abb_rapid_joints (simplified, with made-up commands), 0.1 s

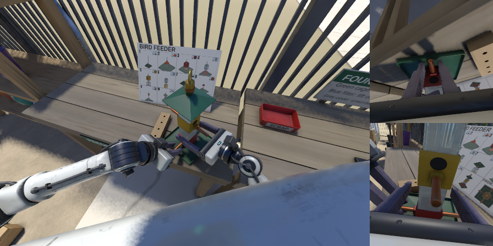R joints -28 3 -3 129 -127 39 -53, 426 -88 97, 79 56 -24, 58 -82 0, 96. L joints 44 34 -78 124 32 -64 31, 382 -28 36, 35 -51 -79, 82 57 0, 32. Torso joints 401. Base. Head -12 54. Camera 142 -15 541, 58 -13 -81, -21 -98 0
T_ROB_R: MoveAbsJ [-27.6,2.8,-3.2,128.6,-127.0,39.4,-52.7], v10, fine, tool0;
T_ROB_R: g_MoveTo 96.1;
T_ROB_L: MoveAbsJ [44.0,33.9,-78.0,123.7,31.6,-63.6,31.3], v10, fine, tool0;
T_ROB_L: g_MoveTo 31.6;
Set_torso [400.9];
Set_base [0.0,0.0,0.0];
Set_head [-12.2,53.7];

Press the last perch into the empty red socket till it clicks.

T_ROB_R: MoveAbsJ [-27.5,2.9,-3.2,128.6,-126.9,39.4,-52.7], v10, fine, tool0;
